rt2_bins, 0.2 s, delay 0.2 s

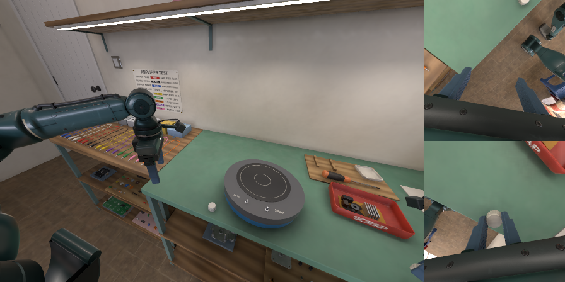R 407 -384 55, -1 1 -100, 67 -74 -1, 26. L 369 309 176, -1 0 -100, -87 -50 0, 80. Base. Camera 114 32 480, 80 30 -51, 35 -94 0

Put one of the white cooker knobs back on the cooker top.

0 129 170 133 127 127 128 251 128 128 128 128 128 128 70 128 128 128
